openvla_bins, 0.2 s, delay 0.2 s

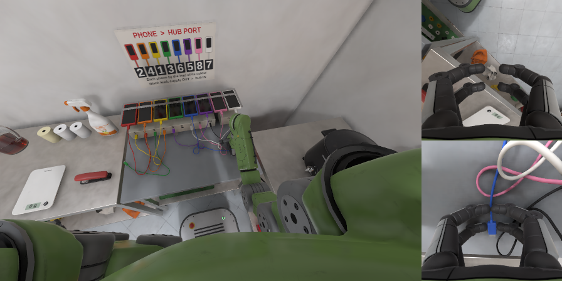R 130 55 837, 0 53 85, -29 -81 51, 0, tips 18 -8 132, 18 6 132, -18 16 131, -18 -16 131. L -572 370 517, 0 53 85, -55 71 -44, 21, tips 18 18 131, 18 -18 130, -18 -19 130, -18 19 131. Base. Camera 738, 0 -53 -85

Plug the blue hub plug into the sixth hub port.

128 128 128 128 128 128 0 128 141 116 128 110 109 128 110 111 128 146 111 128 128 128 128 128 128 41 128 128 128 128 128 128 128 128 128 128 128 128 128 128 128
